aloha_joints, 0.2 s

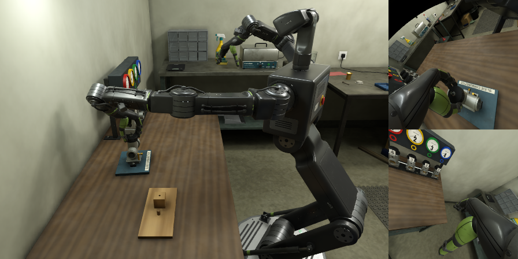R joints 117 49 -78 115 -94 97 -115, 437 -175 301, 0 0 -100, 100 0 0, 96, tips 15 -12 123, 21 106 124, 4 106 125, -13 107 122, -28 104 102. L joints 98 49 -101 28 131 -107 -109, 506 469 129, -1 1 -100, 6 100 1, 40, tips 15 -18 124, 24 -73 126, 6 -74 126, -10 -43 56, -22 -42 51. Torso joints 386. Base. Camera -254 1115 631, 52 -73 -44, -82 -57 -1
[1.712, 0.853, -1.764, 0.484, 2.289, -1.863, -1.900, 0.42, 0.015, -0.018, 0.124, 0.024, -0.073, 0.126, 0.006, -0.074, 0.126, -0.010, -0.043, 0.056, -0.022, -0.042, 0.051, 2.034, 0.855, -1.361, 2.008, -1.648, 1.686, -2.005, 1.00, 0.015, -0.012, 0.123, 0.021, 0.106, 0.124, 0.004, 0.106, 0.125, -0.013, 0.107, 0.122, -0.028, 0.104, 0.102, 0.386, 0.000, 0.000, 0.000]

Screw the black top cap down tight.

[1.723, 0.948, -1.745, 0.639, 2.294, -1.742, -1.723, 0.46, 0.015, -0.015, 0.124, 0.024, -0.076, 0.126, 0.006, -0.077, 0.126, -0.010, -0.043, 0.055, -0.021, -0.041, 0.051, 2.034, 0.854, -1.361, 2.008, -1.648, 1.686, -2.004, 1.00, 0.015, -0.012, 0.123, 0.021, 0.106, 0.124, 0.004, 0.106, 0.125, -0.013, 0.107, 0.122, -0.028, 0.104, 0.102, 0.386, 0.000, 0.000, 0.000]
